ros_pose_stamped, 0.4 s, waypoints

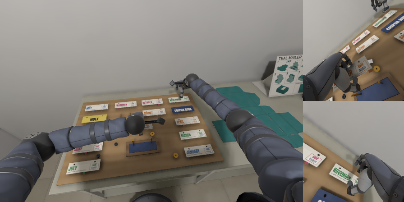R 731 -284 944, 0 0 -100, 100 -1 0, 37, tips 15 11 113, 15 83 114, 6 44 74, -10 40 66, -21 39 60. L 479 1 971, 0 0 -100, -100 0 0, 25, tips 16 -19 106, 16 -75 108, 6 -43 69, -10 -41 62, -21 -40 56. Base. Camera 129 -11 1549, 67 -9 -73, -13 -99 0
right_pose: {position: {x: 0.7309, y: -0.2837, z: 0.9438}, orientation: {x: -0.710, y: -0.704, z: 0.001, w: 0.001}}
right_gripper: {position: 0.0367}
right_thumb: {thumb_x: 0.0153, thumb_y: 0.0114, thumb_z: 0.1130}
right_index: {index_x: 0.0151, index_y: 0.0826, index_z: 0.1138}
right_middle: {middle_x: 0.0063, middle_y: 0.0436, middle_z: 0.0744}
right_ring: {ring_x: -0.0098, ring_y: 0.0400, ring_z: 0.0659}
right_little: {little_x: -0.0212, little_y: 0.0387, little_z: 0.0597}
left_pose: {position: {x: 0.4789, y: 0.0007, z: 0.9707}, orientation: {x: -0.707, y: 0.707, z: -0.001, w: 0.000}}
left_gripper: {position: 0.0254}
left_thumb: {thumb_x: 0.0162, thumb_y: -0.0188, thumb_z: 0.1063}
left_index: {index_x: 0.0162, index_y: -0.0750, index_z: 0.1077}
left_middle: {middle_x: 0.0063, middle_y: -0.0435, middle_z: 0.0694}
left_ring: {ring_x: -0.0101, ring_y: -0.0408, ring_z: 0.0618}
left_little: {little_x: -0.0214, little_y: -0.0400, little_z: 0.0561}
base: {forward: 0.0000, left: 0.0000, turn_left: 0.000}

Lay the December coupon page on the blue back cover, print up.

right_pose: {position: {x: 0.7308, y: -0.2837, z: 0.9439}, orientation: {x: -0.710, y: -0.704, z: 0.001, w: 0.001}}
right_gripper: {position: 0.0372}
right_thumb: {thumb_x: 0.0145, thumb_y: 0.0108, thumb_z: 0.1130}
right_index: {index_x: 0.0148, index_y: 0.0829, index_z: 0.1137}
right_middle: {middle_x: 0.0066, middle_y: 0.0441, middle_z: 0.0748}
right_ring: {ring_x: -0.0100, ring_y: 0.0400, ring_z: 0.0667}
right_little: {little_x: -0.0206, little_y: 0.0386, little_z: 0.0600}
left_pose: {position: {x: 0.4095, y: -0.0168, z: 0.9454}, orientation: {x: -0.702, y: 0.712, z: -0.017, w: -0.009}}
left_gripper: {position: 0.0237}
left_thumb: {thumb_x: 0.0161, thumb_y: -0.0190, thumb_z: 0.1063}
left_index: {index_x: 0.0161, index_y: -0.0726, index_z: 0.1070}
left_middle: {middle_x: 0.0063, middle_y: -0.0434, middle_z: 0.0701}
left_ring: {ring_x: -0.0102, ring_y: -0.0407, ring_z: 0.0616}
left_little: {little_x: -0.0204, little_y: -0.0398, little_z: 0.0567}
